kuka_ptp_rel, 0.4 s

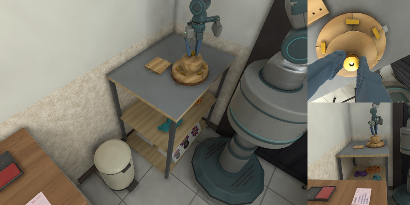R joints -15 27 126 -7 31 -129, 434 95 139, -4 -8 -100, -50 -86 9, 27. Torso joints 251. Base. Camera -133 792 705, 54 -39 -75, -59 -81 0

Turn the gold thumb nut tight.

PTP_REL {A1 0.87, A2 0.16, A3 -0.25, A4 7.66, A5 0.91, A6 40.68}
GRIP(17.0)
